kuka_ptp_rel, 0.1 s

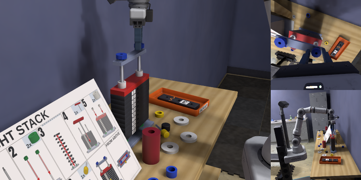R joints 17 13 88 0 79 157, 535 -143 1136, 0 0 -100, 12 -99 0, 42. Torso joints 439. Camera 347 801 1378, 19 -90 -39, -98 -21 0

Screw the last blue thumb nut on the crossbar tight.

PTP_REL {A1 0.01, A2 0.00, A3 0.06, A4 0.03, A5 -0.16, A6 -11.62}
